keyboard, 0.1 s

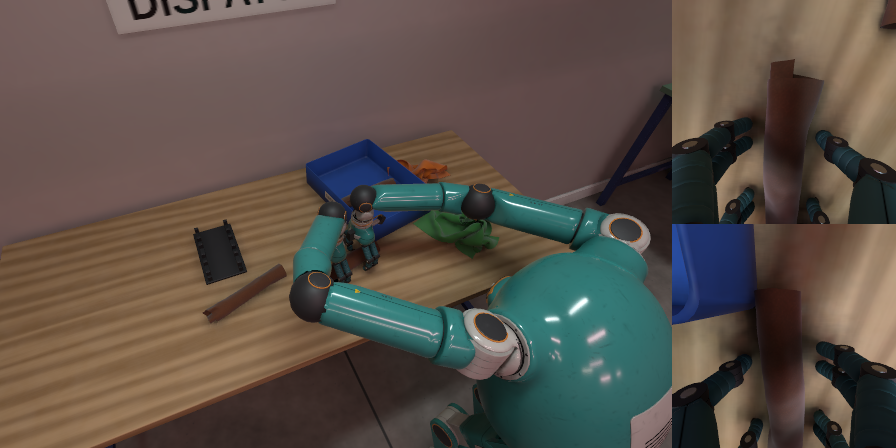R 79 958 786, 0 100 1, 61 1 -79, 70, tips 0 -44 145, 12 43 146, -12 43 147. L -1 960 723, 1 100 0, -61 0 79, 69, tips 0 44 146, 12 -42 147, -12 -43 147. Base. Camera 977, 1 72 69, 100 -1 0

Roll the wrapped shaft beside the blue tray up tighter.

R> x10 thumb 0 6 0 index 0 -6 0 middle 0 -6 0 L> x10 thumb 0 -6 0 index 0 7 0 middle 0 6 0
